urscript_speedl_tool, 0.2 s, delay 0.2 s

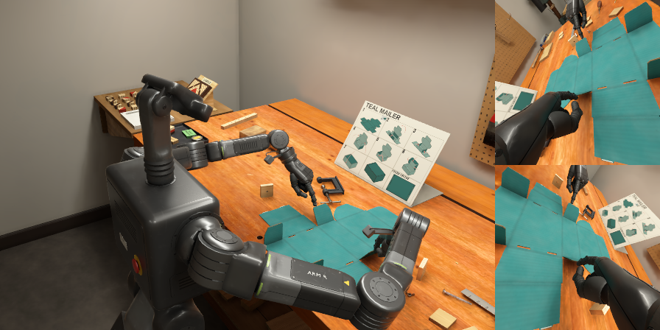R 402 867 1044, 4 100 -5, 0 5 100, 0, tips 32 78 95, 30 112 120, 6 40 64, -9 38 59, -22 37 55. L 185 867 1413, -2 100 6, -87 -5 50, 0, tips 33 -78 94, 31 -115 119, 6 -40 64, -10 -38 58, -22 -38 54. Base. Camera 934, 0 46 89, 100 0 0

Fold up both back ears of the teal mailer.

speedl(in_tool([-0.038, -0.071, 0.160, -0.44, 0.23, 0.02]), a=5) # right
rq_move(255) # right
set_thumb([0.000, 0.000, 0.000]) # right
set_index([-0.013, -0.022, 0.014]) # right
set_middle([0.000, 0.000, 0.000]) # right
set_ring([0.000, 0.000, 0.000]) # right
set_little([0.000, 0.000, 0.000]) # right
speedl(in_tool([-0.036, 0.072, 0.161, 0.44, 0.27, 0.00]), a=5) # left
rq_move(255) # left
set_thumb([0.000, 0.000, 0.000]) # left
set_index([-0.010, 0.039, 0.018]) # left
set_middle([0.000, 0.000, 0.000]) # left
set_ring([0.000, 0.000, 0.000]) # left
set_little([0.000, 0.000, 0.000]) # left
set_base([0.000, 0.000, 0.00])
